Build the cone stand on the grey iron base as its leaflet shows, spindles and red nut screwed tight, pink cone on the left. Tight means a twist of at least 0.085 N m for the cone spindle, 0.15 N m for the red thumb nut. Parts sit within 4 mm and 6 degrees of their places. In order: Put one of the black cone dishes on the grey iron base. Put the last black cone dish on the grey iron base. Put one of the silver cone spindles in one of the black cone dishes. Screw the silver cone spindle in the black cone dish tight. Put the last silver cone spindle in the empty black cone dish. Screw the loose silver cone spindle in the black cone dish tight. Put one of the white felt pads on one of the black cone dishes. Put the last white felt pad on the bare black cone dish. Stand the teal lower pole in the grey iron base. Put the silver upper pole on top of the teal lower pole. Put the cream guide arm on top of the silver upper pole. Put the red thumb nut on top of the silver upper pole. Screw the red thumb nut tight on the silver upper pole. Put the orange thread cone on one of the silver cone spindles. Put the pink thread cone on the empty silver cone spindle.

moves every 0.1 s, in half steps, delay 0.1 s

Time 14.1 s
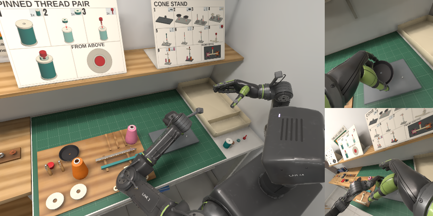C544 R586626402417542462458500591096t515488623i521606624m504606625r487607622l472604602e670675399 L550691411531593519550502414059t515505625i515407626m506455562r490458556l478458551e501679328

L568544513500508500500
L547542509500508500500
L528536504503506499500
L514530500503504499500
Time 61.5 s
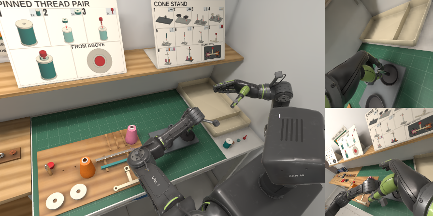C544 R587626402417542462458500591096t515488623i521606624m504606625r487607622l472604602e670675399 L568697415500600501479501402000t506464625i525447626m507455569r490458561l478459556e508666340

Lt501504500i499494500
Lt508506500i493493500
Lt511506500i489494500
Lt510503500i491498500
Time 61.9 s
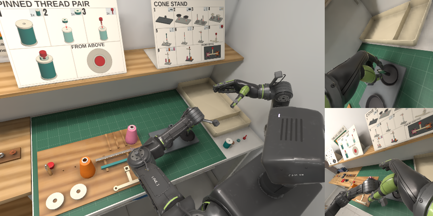C544 R586626402417542462458500591096t515488623i521606624m504606625r487607622l472604602e670675399 L568698415500600501479500402006t508469625i523440626m507455569r490458561l478459556e508666340

Lt506497499i495504499
Lt503490498i500511498
Lt501486497i501514497
Lt498488497i502513497
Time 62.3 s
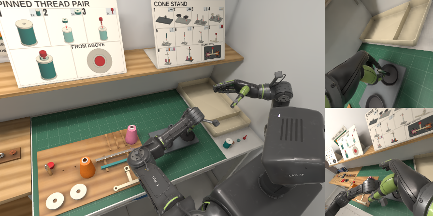C544 R586626402417542462458500591096t515488623i521606624m504606625r487607622l472604602e670675399 L568698415500600501479501402003t516467624i516442626m507455569r490458561l478459556e508666340

Li502512496
Lt498488497
Lt498487496i503513495
hold
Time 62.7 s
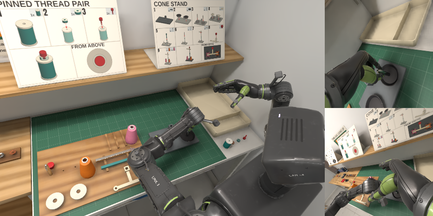C544 R587626402417542462458500591096t515488623i521606624m504606625r487607622l472604602e670675399 L568697415500600501479501402002t514467625i517443626m507455569r490458561l478459556e508666341

Lt498486497i503513496
Lt499485497i502513496
Li502513496
Li501513496
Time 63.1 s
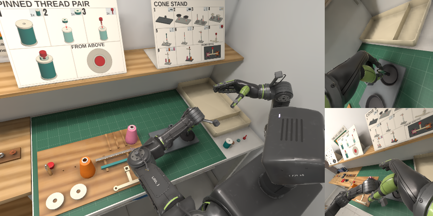C544 R587626402417542462458500591096t515488623i521606624m504606625r487607622l472604602e670675399 L568697415500600501479501402000t509465625i521445626m507455569r490458561l478459556e508666340

Lt497497500i503502500
Lt495500500i504499500
Lt495501500i504497500
Lt499503499i501495499
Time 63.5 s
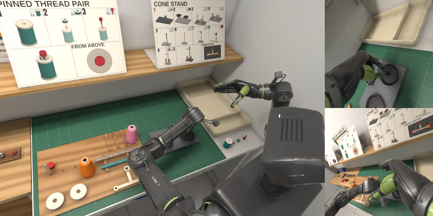C544 R586626402417542462458500591096t515488623i521606624m504606625r487607622l472604602e670675399 L568698415500600501479500402000t504464625i526447626m507455569r490458561l478459556e508666340

Lt505506500i495493500
Lt510507500i490493500
Lt511505500i489496500
Lt508500499i493501499
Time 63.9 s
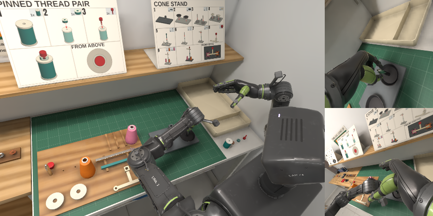C544 R586626402417542462458500591096t515488623i521606624m504606625r487607622l472604602e670675399 L568698415500600501479500402008t510470625i520439626m507455569r490458561l478459556e508666340

Lt504492498i498508498
Lt502487497i502513497
Lt498487497i502514497
hold
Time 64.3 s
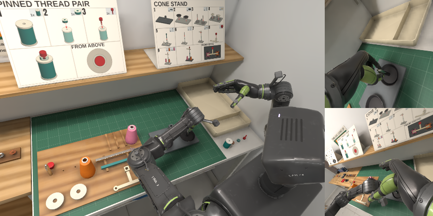C544 R586626402417542462458500591096t515488623i521606624m504606625r487607622l472604602e670675399 L568698415500600501479500402003t516467624i516442625m507455569r490458561l478459556e508666340

Li502512496
Lt498488497i503512496
Lt499487497i504513496
Lt499486497
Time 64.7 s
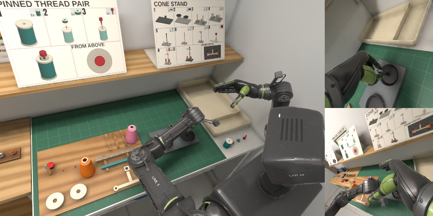C544 R587626402417542462458500591096t515488623i521606624m504606625r487607622l472604602e670675399 L568697415500600501479501402002t513467624i518443626m507455569r490458561l478459556e508666341

Lt499485497i502513496
Li501513496
hold
Lt497497500i503502500
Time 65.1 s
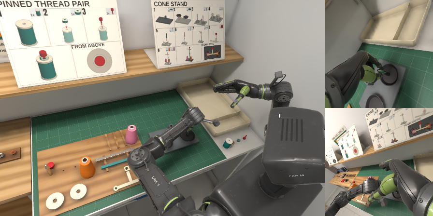C544 R587626401417542462458500591096t515488623i521606624m504606625r487607622l472604602e670675399 L568697415500600501479501402000t508464625i523446626m507455569r490458561l478459556e508666341

Lt496499500i503499500
Lt495501500i504497500
Lt497502499i502497499
Lt503505500i498494500
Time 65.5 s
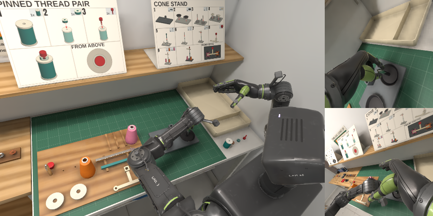C544 R586626402417542462458500591096t515488623i521606624m504606625r487607622l472604602e670675399 L568698415500600501479500402000t503464625i527445626m507455569r490458561l478459556e508666340

Lt509506500i492494500
Lt512506500i489495500
Lt510502500i492499500
L499498497t505496499i496505499
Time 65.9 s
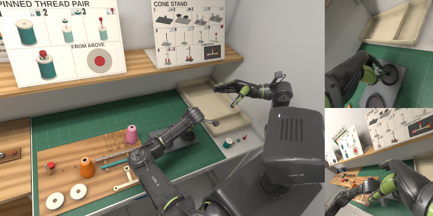C544 R586626402417542462458500591096t515488623i521606624m504606625r487607622l472604602e670675399 L568698415500600501479500402008t513470625i518439626m507455569r490458561l478459556e508666340

Lt502489498i500511498
Lt501486497i502514497
Lt498488497i502513496
hold
